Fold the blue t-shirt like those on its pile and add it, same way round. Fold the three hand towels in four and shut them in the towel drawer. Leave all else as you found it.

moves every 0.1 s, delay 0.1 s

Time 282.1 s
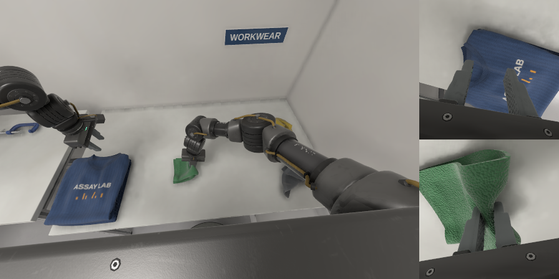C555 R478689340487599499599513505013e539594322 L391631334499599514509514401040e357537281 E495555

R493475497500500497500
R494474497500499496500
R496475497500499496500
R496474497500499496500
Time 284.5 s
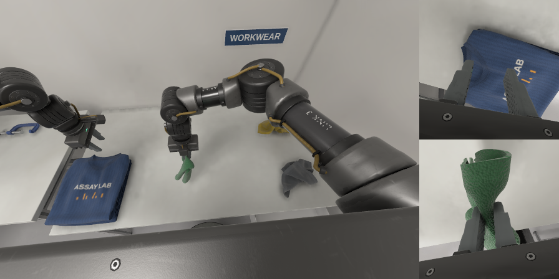C555 R477650331500600500600500509013e533560331 L391631334499599514509514401040e357537282 E495555

hold
hold
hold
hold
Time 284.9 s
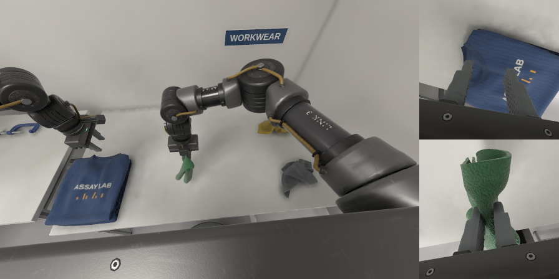C555 R477650331500600500600500509013e533560331 L391631334499599514509514401040e357537282 E495555

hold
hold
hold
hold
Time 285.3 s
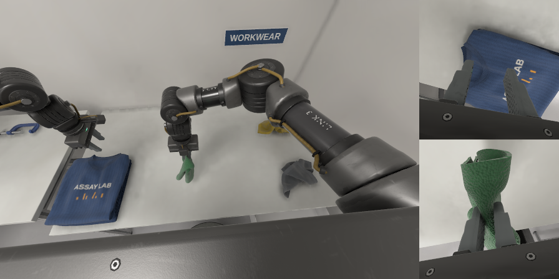C555 R477650331500600500600500509013e533560331 L391631334499599514509514401040e357537282 E495555

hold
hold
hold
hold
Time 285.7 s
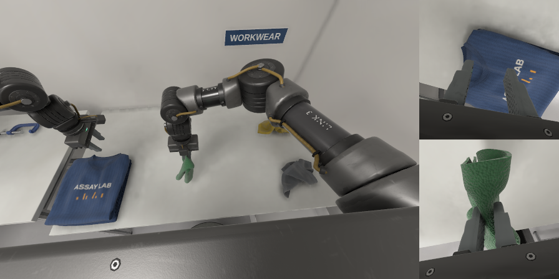C555 R477650331500600500600500509013e533560331 L391631334499599514509514401040e357537282 E495555

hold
B500500497
B500500489
B500500477
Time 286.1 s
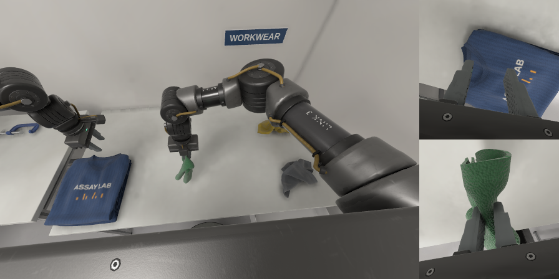C555 R477650331500600500600500509013e534560331 L391631334499599514509514401040e358537282 E495555

L502500501 B500500465
B500500455
R503500500 B500500445
B500500437
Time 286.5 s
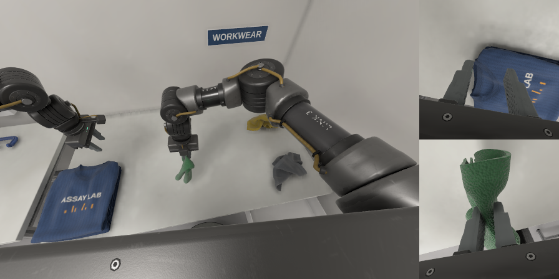C555 R477650331500600500600500509013e531560331 L391632334499599514509514401040e356537279 E495555

L501499500 B500500430
R501499500 B500500424
R501499500500501500500 B500500420
L502500500 B500500416
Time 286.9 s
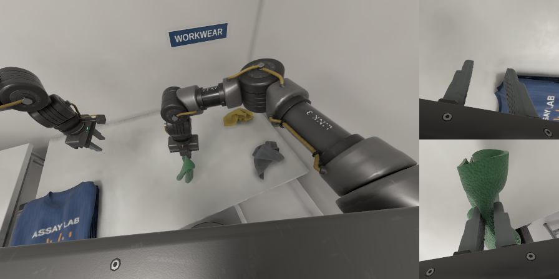C555 R477650331500600500600500510013e534559331 L391632335499599514509514401040e358537282 E495555

R501500500 B500500416
B500500416
B500500419
B500500421
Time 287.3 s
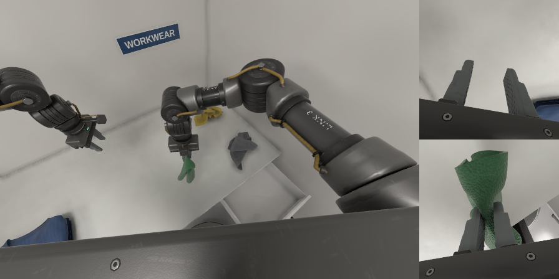C555 R477650330500600499600500509012e530560331 L391632334499599514509514401040e356537277 E495555

B500500427
B500500434
B500500442
L499499499 B500500450
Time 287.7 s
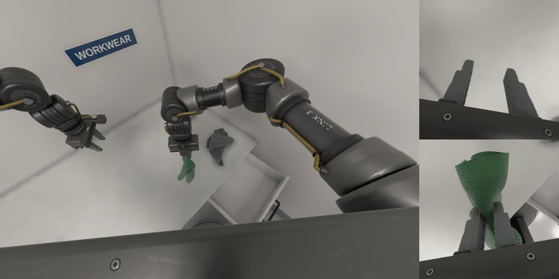C555 R477650330500600499600500509012e533560330 L391632334499599514509514401040e357537282 E495555

B500500460
B500500472
R499499499 L499500499 B500500483
R498500499 L498500498 B498500493
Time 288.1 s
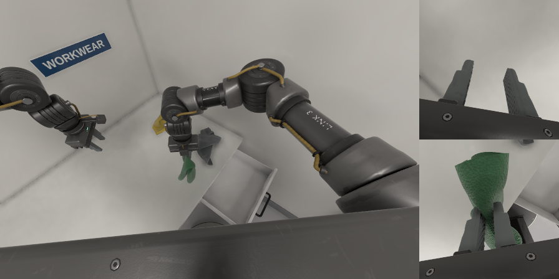C555 R477650330500600499600500509012e532560331 L391631334499599514509514401040e357537281 E495555

B488500499
B473500501
B458500500
R501496493 B449500500
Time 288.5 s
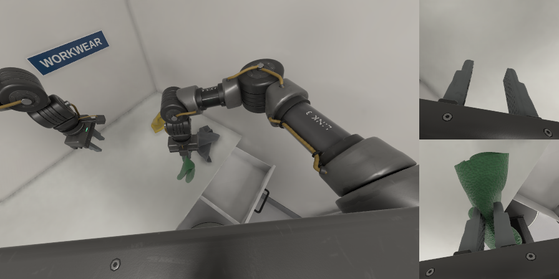C556 R477651329500600499600500509012e534559330 L391632333499599513509513401040e358537281 E495555

B444500500
B445500500
B453500500
B467500500
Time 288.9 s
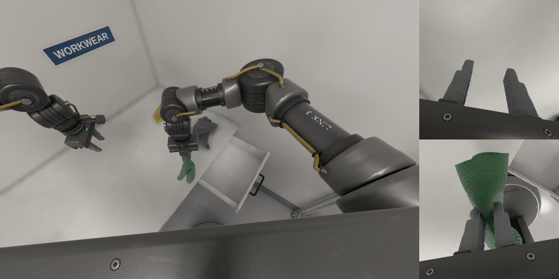C555 R476649331500600500600500509012e533560333 L391631335499599514509514401040e357538284 E495555

B484500500
B496500504
B501500514
B501500526
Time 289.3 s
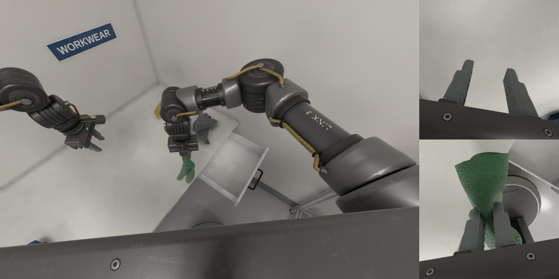C555 R477650330500600499600500509012e533560330 L391631334499599514509514401040e357537281 E495555

R498499498 L498500498 B501500538
L497499495 B500500547
B500500557
L499500499 B500500565
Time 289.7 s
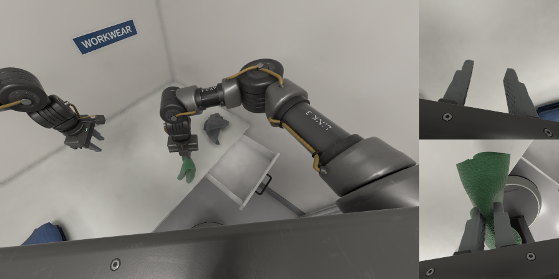C555 R476650330500600500600500509012e535560330 L391631334499599514509514401040e358537285 E495555

R500500501500499500500 L500500500 B500500571
B500500576
B500500581
B500500584
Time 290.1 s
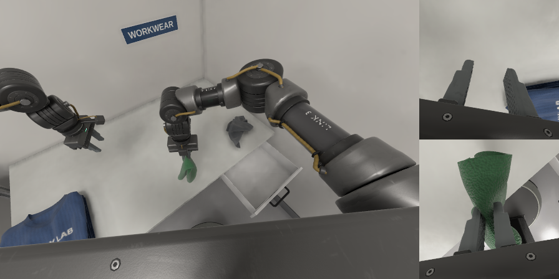C555 R476650330500600499600500509012e532560330 L390632334499599514509514401040e357538281 E495555

B500500584
R500499499500498500500 L500499499500499500500 B500500583
L501499500 B500500581
B500500578
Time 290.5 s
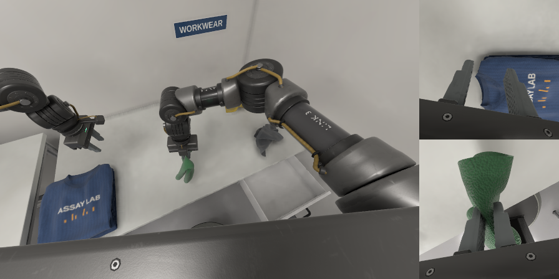C555 R476650330500600499600500510012e533559330 L390632334499599514510514401040e357538281 E495555

R501500500 B500500572
B500500565
R501500500 L501500500 B500500558
B500500549
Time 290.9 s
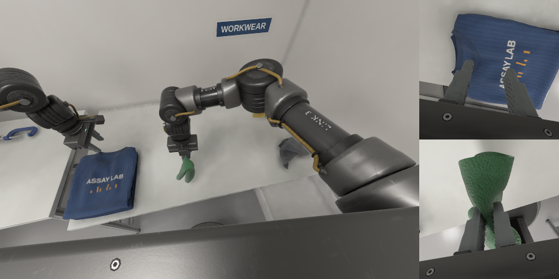C555 R476650330500600499599500510012e535560330 L390631334499599514510514401040e359538284 E495555

L502500501 B500500538
R502500500 B500500527
L502499501500501500500 B500500516
R503500501500500500500 L503499502
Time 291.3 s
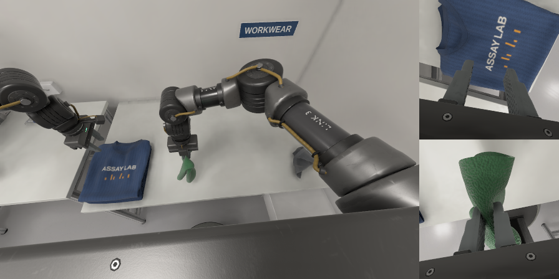C555 R477650330500600500600500510012e533560331 L391632334499599514510514401040e357538281 E495555

hold
L502500501
hold
hold
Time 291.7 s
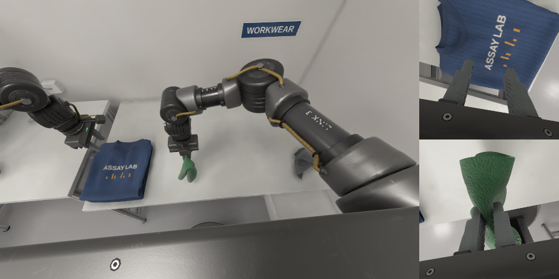C555 R477650330500600499600500509012e533560330 L391631334499599514509514401040e357538281 E495555

R499499499 L499500499
hold
hold
hold
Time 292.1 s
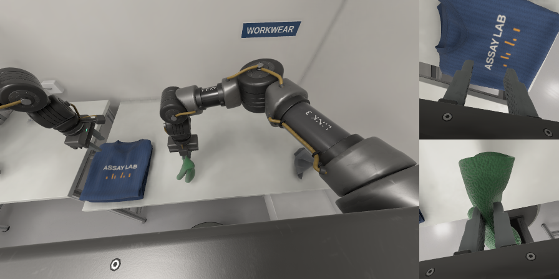C555 R477650330500600500600500509012e533559331 L391632334499599514509514401040e357538281 E495555

hold
hold
hold
hold
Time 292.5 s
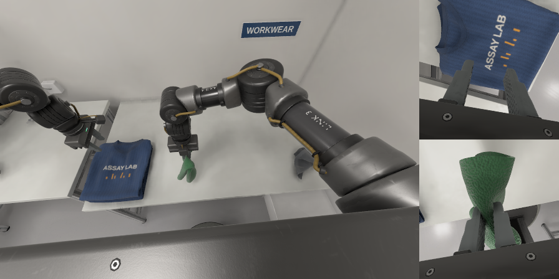C555 R477650330500600500600500509012e533559330 L391632334499599514509514401040e357538281 E495555

hold
hold
hold
hold
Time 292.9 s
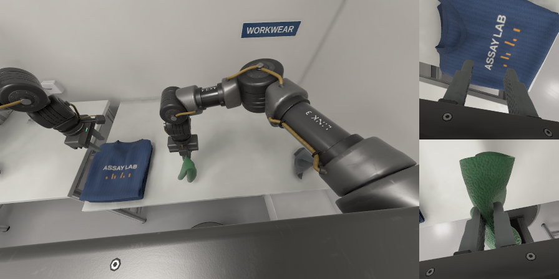C555 R477650330500600500600500509012e533559330 L391632334499599514509514401040e357538281 E495555

hold
hold
hold
hold
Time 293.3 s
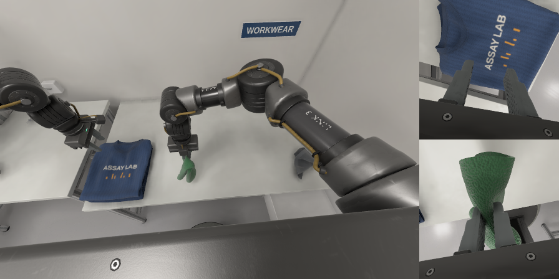C555 R477650330500600500600500509012e533559330 L391632334499599514509514401040e357538281 E495555

hold
R516500498e514491505
R532500496e529488510
R545501494
R547503491
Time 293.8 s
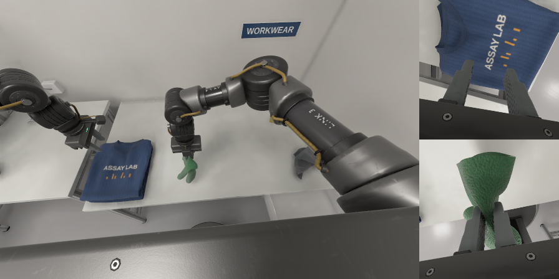C555 R482650330500600500600500509012e538558332 L391632334499599514509514401040e358538282 E495555

R547502490
R547503489
R547503488
R548503488
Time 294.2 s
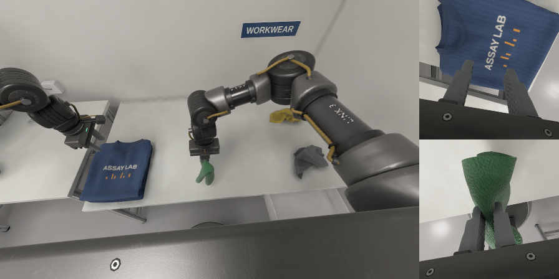C555 R501651326500600500600500509012e557558336 L391632334499599514509514401040e357538281 E495555

R548504487500500500500
R550505486e543502499
R551505484e544502497
R552504483e547501495
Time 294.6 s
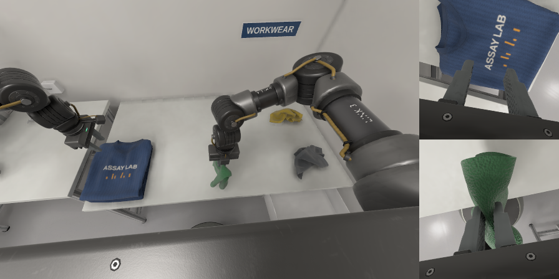C555 R519653321500600500600500509012e574559336 L391632334499599514509514401040e357538281 E495555

R554505480e550503492
R557507478
R559508476
R560508475
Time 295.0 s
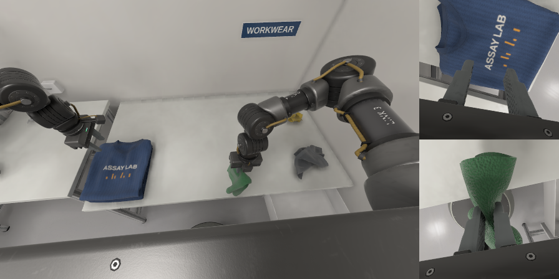C555 R537654315500600500600500509012e589560334 L391632334499599514509514401040e357538281 E495555

R560508474
R558509473
R556510472
R552511473
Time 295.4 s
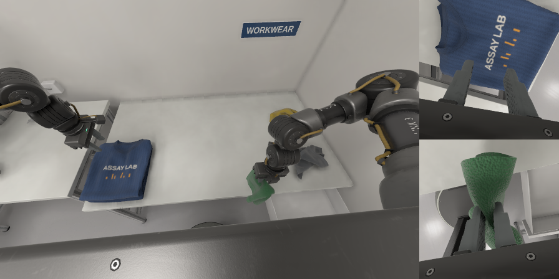C555 R562658304500600500600500509012e617564321 L391632334499599514509514401040e357538281 E495555

R548512474
R544512475
R539513475
R536514475
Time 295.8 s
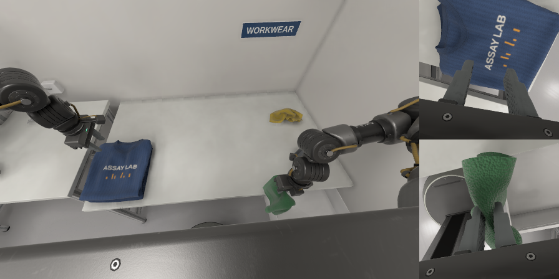C555 R579663294500600500600500509012e636568303 L391631334499599514509514401040e357538281 E495555

R534517474
R533519474
R530520475
R527521478
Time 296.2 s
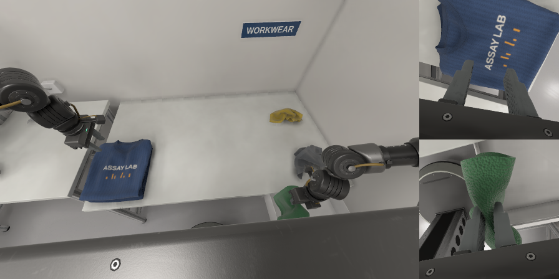C555 R592669285500600500600500509012e648569285 L391632334499599514509514401040e357538281 E495555

R522521482
R517521487
R512521493
R508522496501499501500
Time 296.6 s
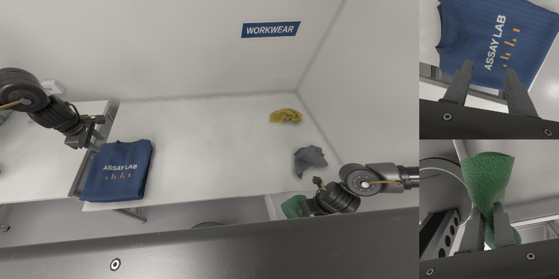C555 R600677278500600500600500509012e652570276 L391631334499599514509514401040e357538281 E495555

R505522498
R503522498500499502500
R503522498
R503522499500500502500
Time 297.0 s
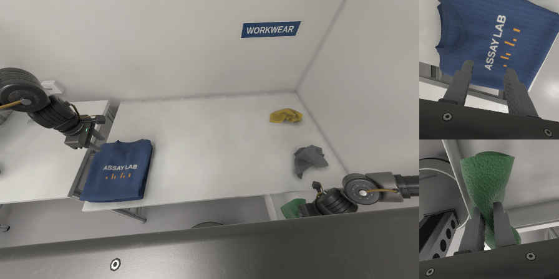C555 R602685277499600500600501509012e652573275 L391632334499599514509514401040e357538281 E495555

R504520499500500502500
R505519500e497507503
R508517501500499502500e498505501
R511516501500499503500e500502499
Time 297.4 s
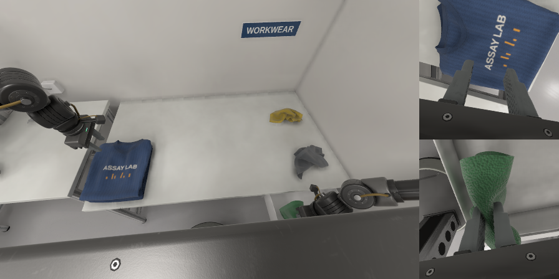C555 R604693277497600500600503509012e651576275 L391632334499599514509514401040e357538281 E495555

R517514501
R521514501500500503500
R524513502500500503500
R525512502500500503500
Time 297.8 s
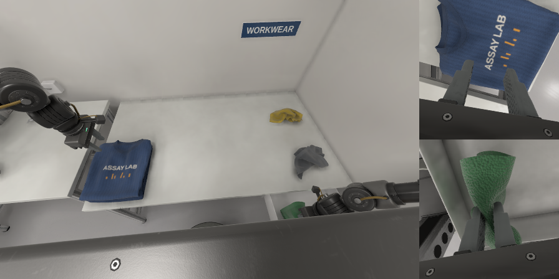C555 R610699277494600499599506509012e651577273 L391631334499599514509514401040e357538281 E495555

R526512503500499503500
R526513503500499503500
R525514503500500503500
R525514502
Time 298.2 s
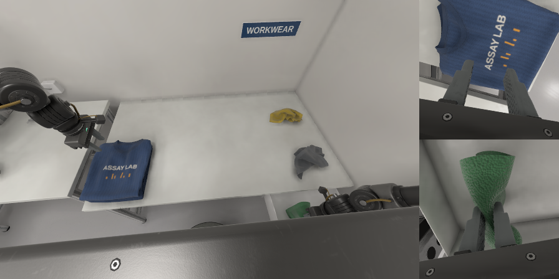C555 R620704279490599499599510510012e652577272 L391631334499599514509514401040e357538281 E495555

R525515502500500502500
R526515502
R526515502
R525515502500500501500
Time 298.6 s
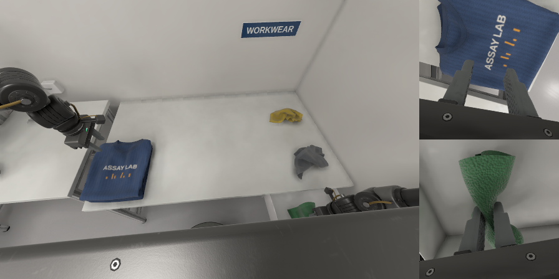C555 R630710279488599499599512509012e651580272 L391631334499599514509514401040e357538281 E495555

R524515502500500502500
R523515502
R521514502
R520513502
